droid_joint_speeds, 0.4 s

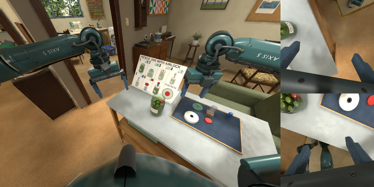R joints 109 64 -97 116 -77 96 -120, 393 -275 1086, 0 0 -100, -13 -99 0, 74. L joints 98 31 -85 95 -73 92 -104, 448 74 1096, -9 -17 -98, -19 97 -15, 110. Torso joints 434. Base. Camera 113 -9 1369, 74 -8 -67, -11 -99 0

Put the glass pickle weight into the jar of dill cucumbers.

[-0.15, 0.18, -0.24, -0.46, -0.25, -0.23, -0.30, 0.58, -0.31, 0.09, 0.07, -0.01, 0.11, -0.44, 0.31, 0.00, -0.002, 0.000, 0.000, 0.000]
